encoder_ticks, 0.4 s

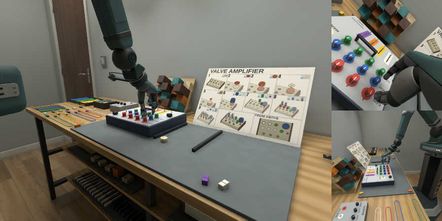R joints 22 38 123 -22 1, 540 -180 101, 6 -2 -100, 92 -39 6, 20, tips 15 23 124, 15 71 125, 6 44 74. Torso joints 700. Base. Camera -104 -406 266, 94 23 -23, 24 -97 -1
2302,2483,3451,1797,2055,20,15,23,124,15,71,125,6,44,74,700,0,0,2048

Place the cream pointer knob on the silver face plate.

2423,2497,3503,1745,2049,19,15,23,124,15,71,125,6,44,74,700,0,0,2048
